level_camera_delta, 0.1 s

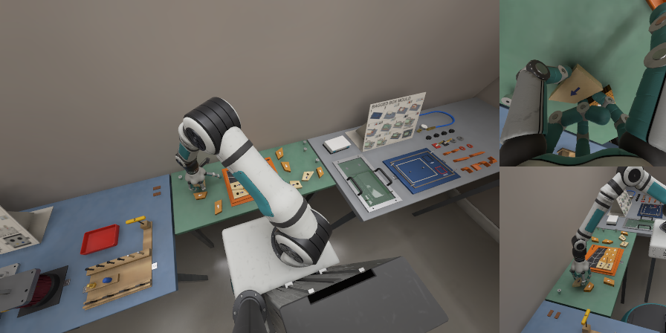R -274 830 436, 0 100 0, 4 0 -100, 42, tips 0 -40 147, 110 -36 130, 13 20 146, -14 19 146, 20 7 93. Base. Camera 867, 0 83 56, 100 0 0

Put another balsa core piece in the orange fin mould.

R509474503500519500486t500508497i501500499m498494498r501495498l500500500
